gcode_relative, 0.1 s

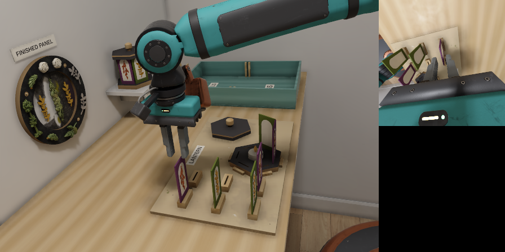R 622 -24 149, 0 0 -100, 95 -32 0, 22. Camera 544 559 512, 7 -88 -46, -99 -2 -11

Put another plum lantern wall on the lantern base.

G91 G1 X-0.2 Y-0.3 Z-5.5
